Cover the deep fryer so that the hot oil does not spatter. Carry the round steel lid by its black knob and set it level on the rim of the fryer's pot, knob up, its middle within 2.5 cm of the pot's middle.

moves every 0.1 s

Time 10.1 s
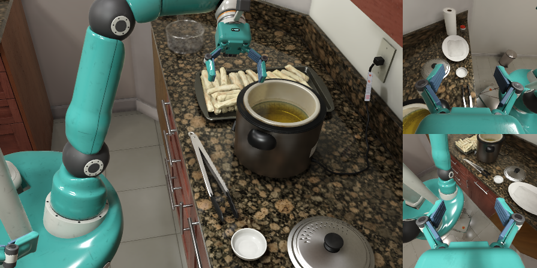C541 R436618336538552576590500456096e356598334 L521624434507539408401492489096e457598450

R500499500 L500499500
L504503497502499501500
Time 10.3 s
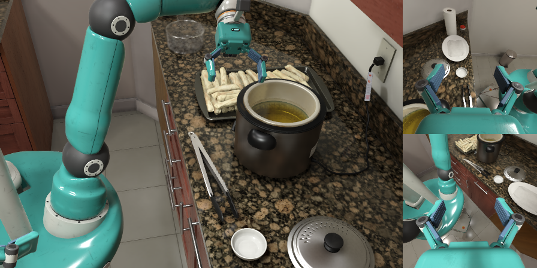C541 R436618336538552576590500456096e356598334 L522624434507539408401492489096e457598450

L510508493504496502500
L517515488506494503500
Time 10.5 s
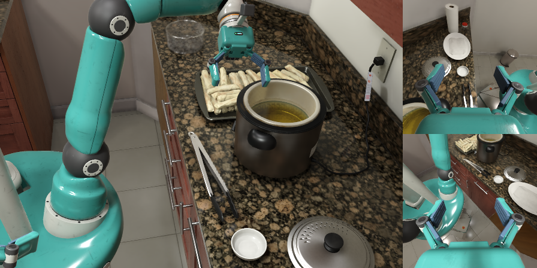C541 R436618336538552576590500456096e356598334 L524627432509543410402490485096e456598450

L523519483508492503500
L528524480510490504500
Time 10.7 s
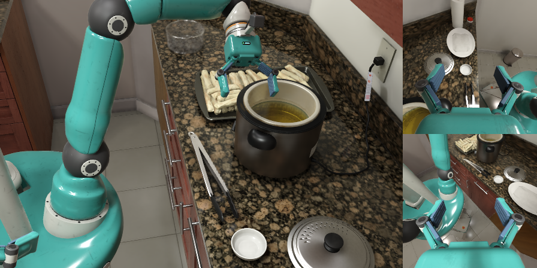C541 R436618336538552576590500456096e356598334 L530631428513548414403489479096e456598450

L531528478512489505500
L532530477513488505500
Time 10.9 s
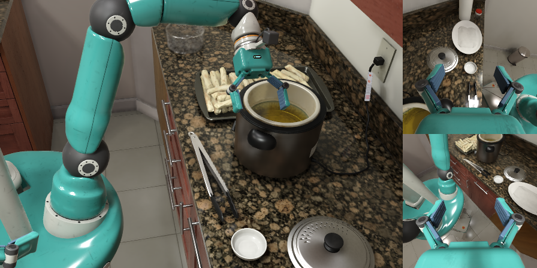C541 R436618336538552576590500456096e356598334 L536638423518557419405488470096e457598450

L533530477513487505474
L533531478513487505500
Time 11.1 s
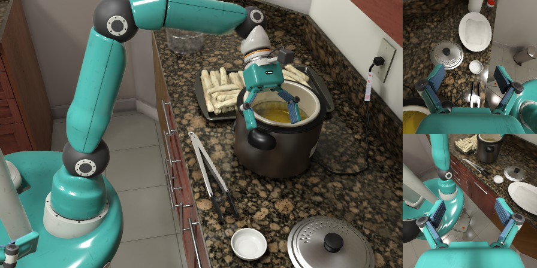C541 R436618336538552576590500456096e356598334 L543644418523565427409487461094e459599450

L532532478513488505500
L532532478513488505500
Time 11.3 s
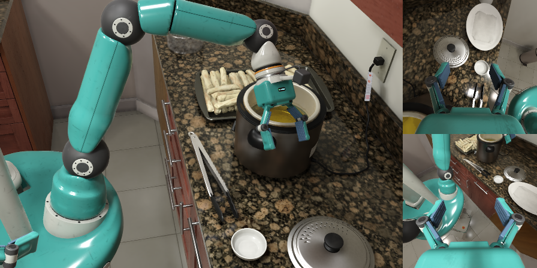C541 R436618336538552576590500456096e356598334 L550651413525572435413488452073e463600450

L532532478512487505500
L531533478512487505500
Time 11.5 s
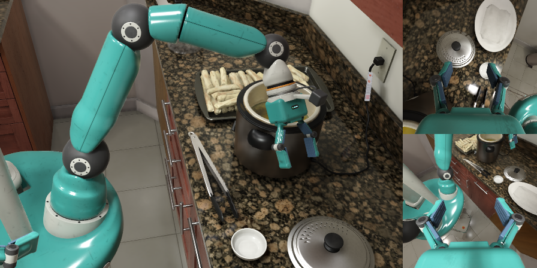C541 R436618336538552576590500456096e356598334 L556658408528578445418489443070e468602448

L530535479513487505500
L530536479513488505500
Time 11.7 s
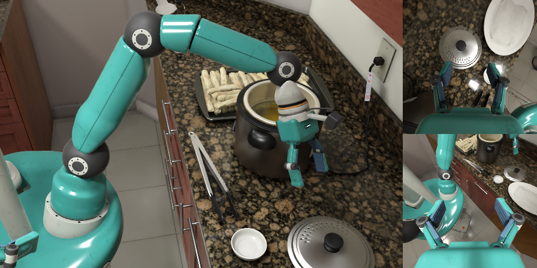C541 R436618336538552576590500456096e356598334 L563666404529584455424492436070e474604445

L529537480513488505500
L526537481512488505500
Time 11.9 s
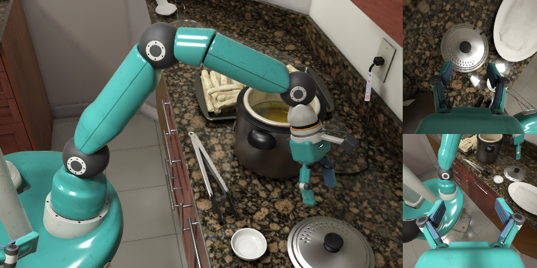C541 R436618336538552576590500456096e356598334 L569674399529589465430496429070e482608441

L523536483510490504500
L519533487507493503500
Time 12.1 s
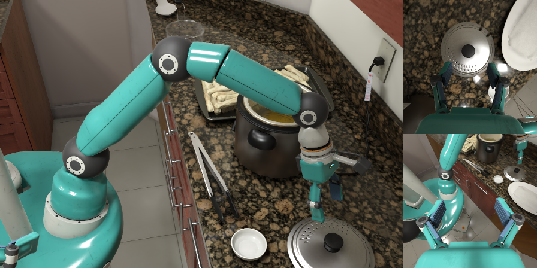C541 R436618336538552576590500456096e356598334 L573682396529592473435499424070e489613436

L514528491504496501500
L509522494
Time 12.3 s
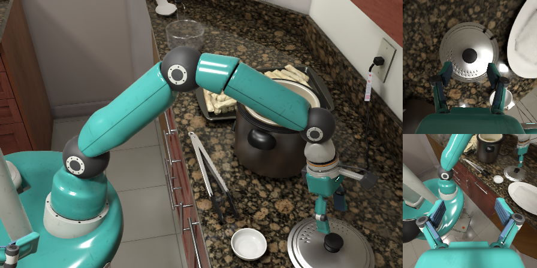C541 R436618336538552576590500456096e356598334 L576688394528593476436500423070e493616433

L505515496
L503508498
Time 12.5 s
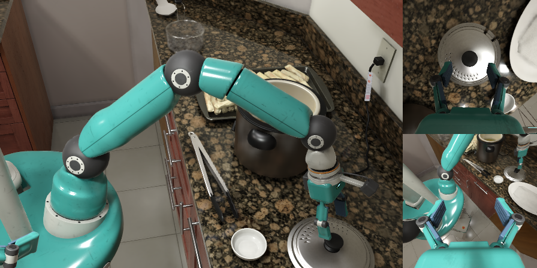C541 R436618336538552576590500456096e356598334 L577691393529593476436500423070e495618432

L501503500
hold
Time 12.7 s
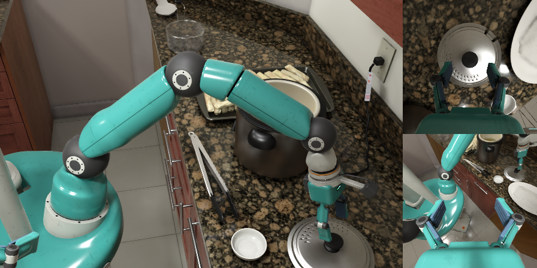C541 R436618336538552576590500456096e356598334 L577692393529593476436500423070e495619431

hold
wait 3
L499497501
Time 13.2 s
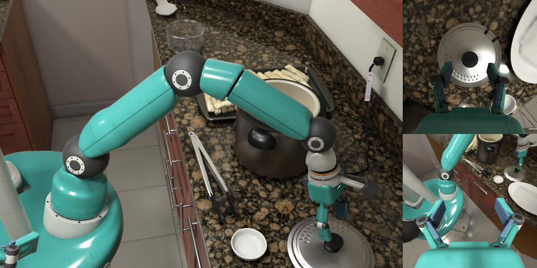C541 R436618336538552577590500456096e356598334 L577691393529593476436500423070e495619431

hold
hold
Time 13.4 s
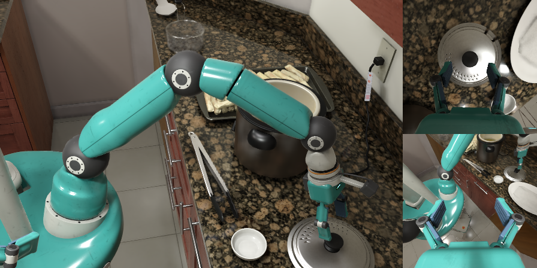C541 R436618336538552577590500456096e356598334 L577691393529593476436500423070e495618432

hold
L502507499
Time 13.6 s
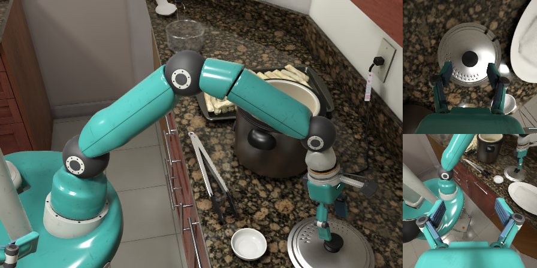C541 R436618336538552577590500456096e356598334 L577691393529593476436500423070e495618432

L503515498
L504521497
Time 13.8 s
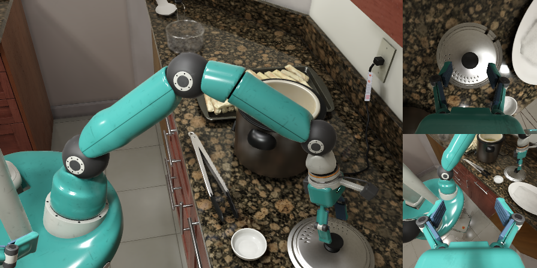C541 R436618336538552576590500456096e356598334 L578694393529593476436500423070e497620431

L505523496
L504519497
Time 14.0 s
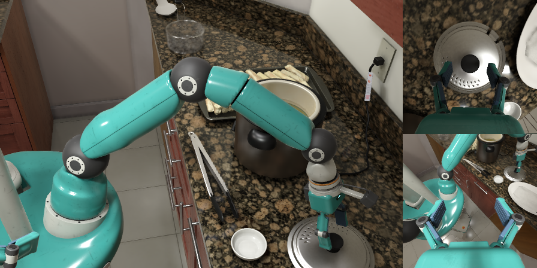C541 R436618336538552576590500456096e356598334 L579699392529593476436500423070e499622430

L503513498500500500460
L501506499500500500460
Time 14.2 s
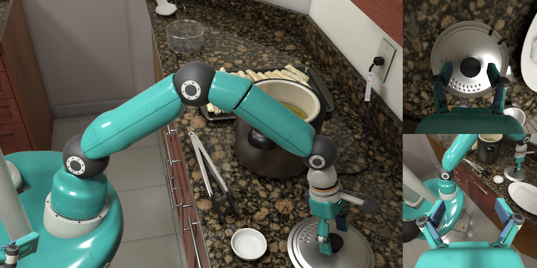C541 R436618336538552576590500456096e356598334 L580703391529593476436500423070e500624430

L500503499500500500460
L500500500500500500460
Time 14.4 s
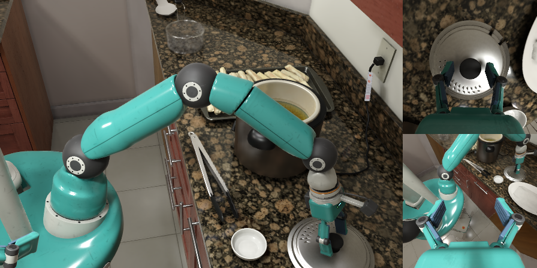C541 R436618336538552576590500456096e356598334 L580704391529593476436500423059e500624429

L500499500500500500460
L500498500500500500460
